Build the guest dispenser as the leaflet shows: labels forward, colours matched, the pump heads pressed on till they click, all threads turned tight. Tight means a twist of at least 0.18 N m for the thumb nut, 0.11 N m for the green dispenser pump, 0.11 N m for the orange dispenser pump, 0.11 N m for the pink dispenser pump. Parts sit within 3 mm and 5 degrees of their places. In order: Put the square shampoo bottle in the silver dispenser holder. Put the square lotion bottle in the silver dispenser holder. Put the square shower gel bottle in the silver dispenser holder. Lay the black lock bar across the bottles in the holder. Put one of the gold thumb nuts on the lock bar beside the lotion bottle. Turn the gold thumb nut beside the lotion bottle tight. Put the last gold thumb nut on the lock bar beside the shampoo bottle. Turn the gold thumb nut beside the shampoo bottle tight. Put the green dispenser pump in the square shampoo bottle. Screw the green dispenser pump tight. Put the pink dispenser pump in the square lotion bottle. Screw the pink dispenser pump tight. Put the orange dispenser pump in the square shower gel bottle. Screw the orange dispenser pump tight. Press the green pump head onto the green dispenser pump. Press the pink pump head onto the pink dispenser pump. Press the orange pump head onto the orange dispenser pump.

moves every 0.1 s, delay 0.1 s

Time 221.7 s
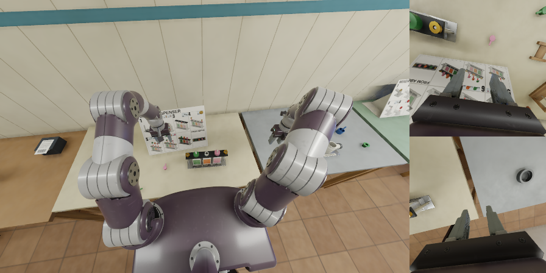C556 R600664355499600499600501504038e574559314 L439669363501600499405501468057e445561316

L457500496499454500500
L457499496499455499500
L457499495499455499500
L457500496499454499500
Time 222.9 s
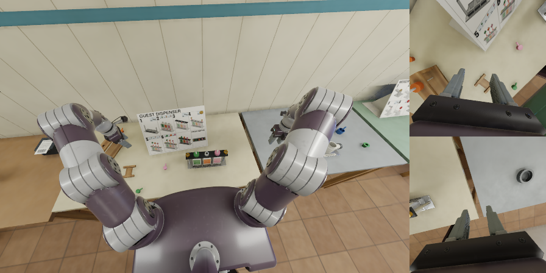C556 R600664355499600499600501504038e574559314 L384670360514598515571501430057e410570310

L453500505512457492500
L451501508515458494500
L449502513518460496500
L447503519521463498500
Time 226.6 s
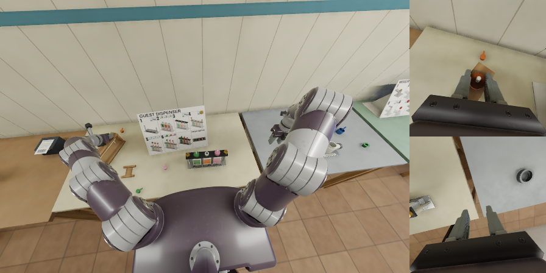C556 R600664355499600499600501504038e574559314 L340689386485570569598500521032e392609309

L501482499
L501472499
L501468499
L501466499
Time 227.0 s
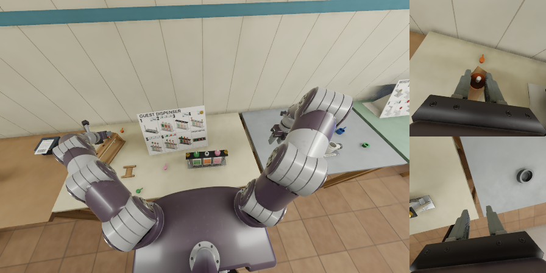C556 R600664355499600499600501504038e574559314 L340679386485570570598500521032e393600309

L501466499
L500468499
L500471499
L501479499
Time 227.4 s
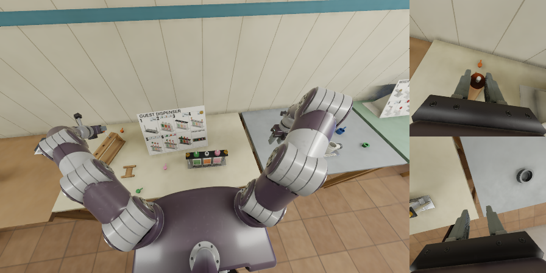C556 R600664355499600499600501504038e574559314 L340666386485570569598500521032e394590307

L501490499
hold
L500499499
hold
hold
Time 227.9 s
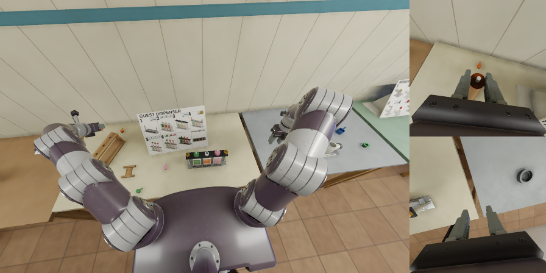C556 R600664355499600499600501504038e574559314 L340664386485570569598500521032e395589307

hold
L501498498
hold
L500498498
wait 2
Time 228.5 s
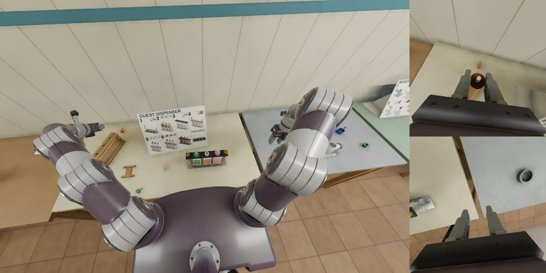C556 R600664355499600499600501504038e574559314 L340664385485570569598500521032e395588307

L513495497500503501500
L526490494500506501500
L539485491500509500500
L548482490500511499500
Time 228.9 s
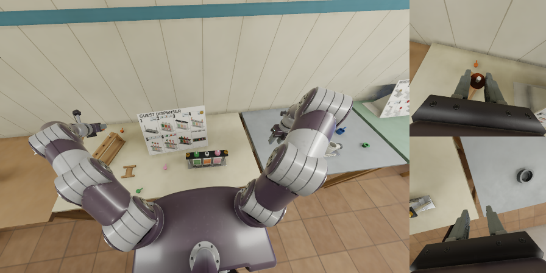C556 R601664355499600499600501504038e574559313 L349661384489570571599501514032e398581305

L552480489500512499500
L553481489499512499500
L554483489499513499500
L554485489500513499500
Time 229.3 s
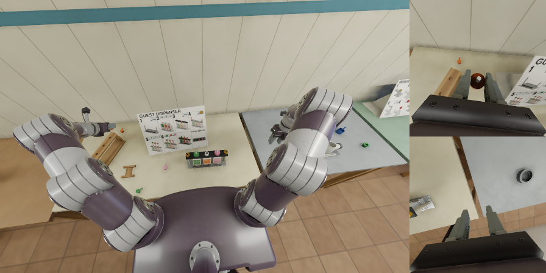C556 R600664356499600499600501504038e574559314 L370653380501570571600501498032e407567302

L555487489500514499500
L556490488500514499500
L556493488499513499500
L556496488499513499500
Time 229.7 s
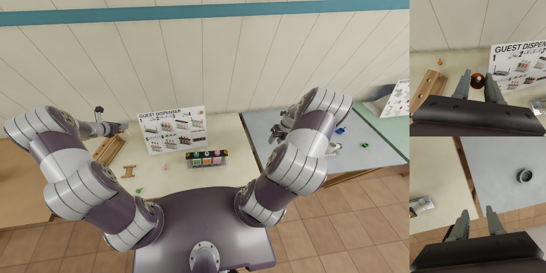C556 R600664356499600499600501504038e574559314 L393649376514570570598501479032e417559299

L556498488500514499500
L556499487500514499500
L556499487500513499500
L556500487500513499500
